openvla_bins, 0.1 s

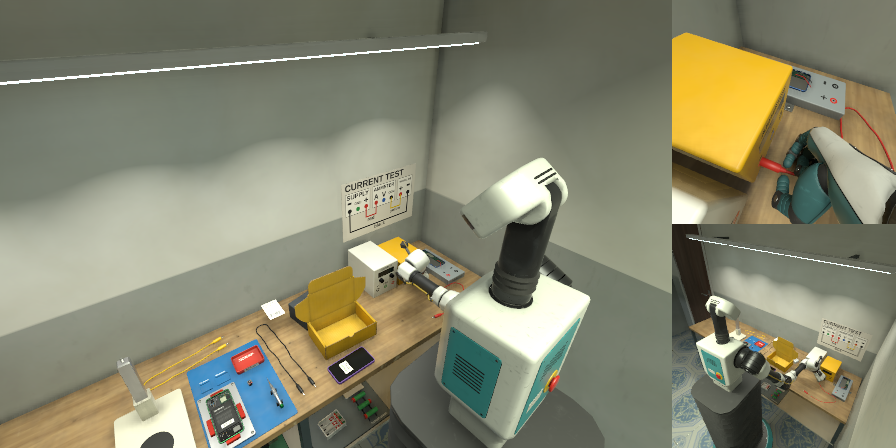R 320 260 1479, -38 69 62, 83 -4 56, 3, tips 17 34 105, 18 61 107, 6 44 69, -10 40 62, -21 40 56. Base. Camera 999, -4 -87 -50

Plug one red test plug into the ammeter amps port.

129 125 125 128 128 128 36 128 128 128 128 128 128 128 128 128 128 128 128 128 128 128 128 128 128
